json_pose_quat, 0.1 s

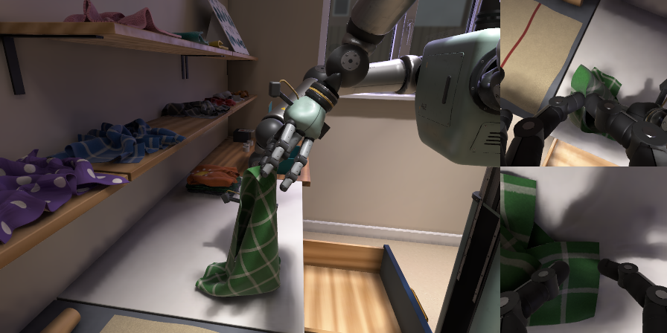R 566 104 809, 14 1 -99, 1 -100 0, 26, tips 0 -22 145, 23 102 129, 0 21 146, -23 103 129. L 509 248 1090, 58 21 -79, 35 -94 1, 0, tips 0 10 145, 23 -78 145, 0 -6 148, -23 -77 145. Base. Camera 445 797 1268, 16 -93 -32, -98 -18 2
{"right": {"position": [0.566, 0.104, 0.809], "rotation": [0.002, -0.998, -0.004, -0.069], "gripper": 0.026, "thumb": [0.000, -0.022, 0.145], "index": [0.023, 0.102, 0.129], "middle": [0.000, 0.021, 0.146], "ring": [-0.023, 0.103, 0.129]}, "left": {"position": [0.509, 0.248, 1.090], "rotation": [0.054, -0.930, -0.169, -0.323], "gripper": 0.000, "thumb": [0.000, 0.010, 0.145], "index": [0.023, -0.078, 0.145], "middle": [0.000, -0.006, 0.148], "ring": [-0.023, -0.077, 0.145]}, "base": [0.000, 0.000, 0.000]}

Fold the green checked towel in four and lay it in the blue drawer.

{"right": {"position": [0.566, 0.105, 0.808], "thumb": [0.000, -0.023, 0.144], "middle": [0.000, 0.022, 0.146]}, "left": {"thumb": [0.000, -0.009, 0.136], "middle": [0.000, 0.023, 0.131]}}
